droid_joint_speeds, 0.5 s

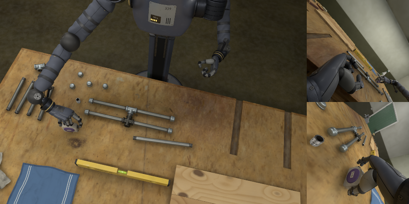R joints 44 38 -26 43 95 -83 -123, 605 -361 47, 35 18 -92, -14 98 14, 87, tips 15 -4 125, 24 98 126, 6 99 126, -10 40 66, -22 39 60. L joints -67 10 21 120 -31 49 137, 207 238 140, 46 -89 0, -89 -46 0, 11, tips 17 -29 106, 18 -65 107, 6 -44 74, -10 -40 66, -21 -39 60. Torso joints 829. Camera 1045 78 1324, -45 -3 -89, -18 98 5

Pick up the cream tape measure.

[0.01, -0.02, 0.00, -0.05, -0.01, 0.01, -0.04, 0.20, 0.000, 0.004, 0.000, 0.000, -0.016, 0.000, 0.000, -0.003, 0.000, 0.000, 0.000, 0.000, 0.000, 0.000, 0.000, 0.00, 0.00, 0.00, 0.00, 0.00, 0.00, 0.00, 0.88, 0.000, 0.000, 0.000, 0.000, 0.000, 0.000, 0.000, 0.000, 0.000, 0.000, 0.000, 0.000, 0.000, 0.000, 0.000, 0.000]
